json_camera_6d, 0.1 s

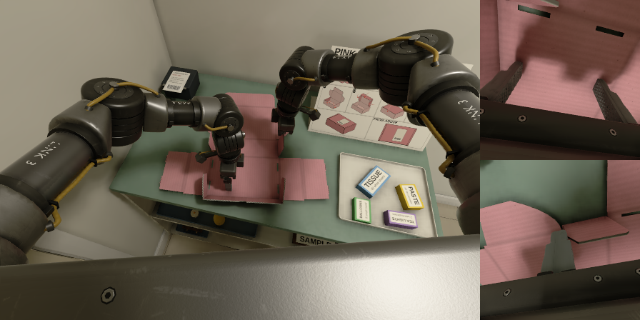R 147 -100 825, 0 43 90, -6 90 -43, 0. L -33 46 796, 0 50 87, 6 -87 50, 100. Base. Camera 728, 0 -50 -87
{"right": {"position": [0.147, -0.100, 0.825], "rotation": [0.998, 0.055, -0.032, -0.063, 0.901, -0.429], "gripper": 0.000}, "left": {"position": [-0.033, 0.046, 0.796], "rotation": [-0.998, -0.056, 0.027, 0.062, -0.866, 0.496], "gripper": 0.100}, "base": [0.000, 0.000, 0.000]}

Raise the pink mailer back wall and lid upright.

{"right": {"position": [0.147, -0.094, 0.812], "rotation": [0.998, 0.055, -0.032, -0.062, 0.950, -0.307], "gripper": 0.000}, "left": {"position": [-0.033, 0.055, 0.810], "rotation": [-0.998, -0.049, 0.026, 0.055, -0.868, 0.494], "gripper": 0.100}, "base": [0.000, 0.000, 0.000]}
